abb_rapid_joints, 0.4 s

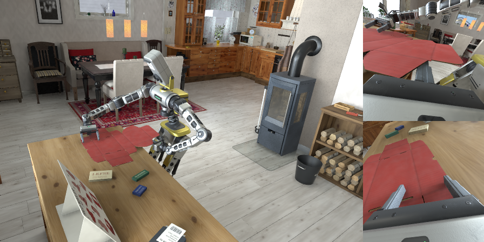R joints 66 19 -73 27 -41 70 -98, 612 -102 847, 12 88 -46, 99 -13 0, 100. L joints -13 71 -49 120 -1 37 -154, 222 113 845, 25 -97 -3, -97 -25 -1, 0. Torso joints 387. Base. Camera 1054 1671 1795, -53 -75 -40, -83 55 6
T_ROB_R: MoveAbsJ [65.9,19.0,-73.4,26.8,-41.5,69.9,-98.5], vmax, fine, tool0;
T_ROB_R: g_MoveTo 99.6;
T_ROB_L: MoveAbsJ [-12.9,70.7,-48.9,119.9,-0.6,37.5,-153.8], vmax, fine, tool0;
T_ROB_L: g_MoveTo 0.0;
Set_torso [387.1];
Set_base [0.0,0.0,0.0];

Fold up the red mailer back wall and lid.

T_ROB_R: MoveAbsJ [65.5,17.2,-74.4,23.5,-42.9,69.9,-99.8], vmax, fine, tool0;
T_ROB_L: MoveAbsJ [-1.6,75.1,-48.2,125.2,-3.9,30.5,-137.7], vmax, fine, tool0;
T_ROB_L: g_MoveTo 0.1;
Set_torso [385.7];
